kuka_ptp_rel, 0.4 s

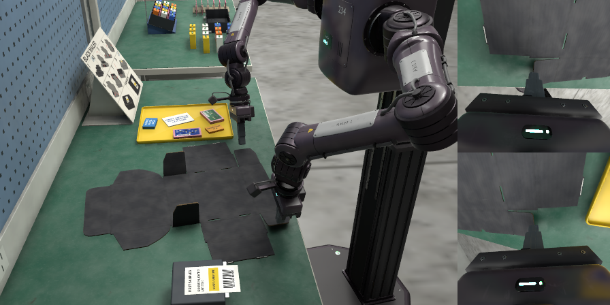R joints 82 66 -120 120 -44 -10 -44, 331 -196 47, 0 29 -96, -1 -96 -29, 0. L joints 76 69 -113 118 -48 -8 -49, 337 214 48, -1 -29 -96, -2 -96 29, 0. Torso joints 795. Base. Camera 674 1089 806, -19 -83 -52, -97 23 -1

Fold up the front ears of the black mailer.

R: PTP_REL {A1 -4.84, A2 -0.53, A3 -0.77, A4 -4.67, A5 7.60, A6 3.44, A7 -5.34}
L: PTP_REL {A1 -4.56, A2 -0.68, A3 -0.97, A4 -4.60, A5 7.35, A6 3.39, A7 -5.11}
